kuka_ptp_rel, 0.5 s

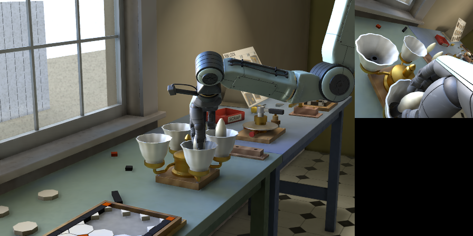R joints -6 7 98 -39 -108 89, 510 -80 953, -1 0 -100, -8 -100 0, 32, tips 20 31 148, 31 81 150, 8 82 150, -13 52 67. Torso joints 819. Base. Camera 712 1388 1377, -9 -97 -23, -100 10 0

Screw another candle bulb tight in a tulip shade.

PTP_REL {A1 6.05, A2 -11.48, A3 12.90, A4 11.13, A5 25.54, A6 -39.72}
GRIP(36.1)
SET_index({index_x 0.0, index_y 0.1, index_z 0.0})
SET_ring({ring_x 0.0, ring_y -2.7, ring_z 10.1})
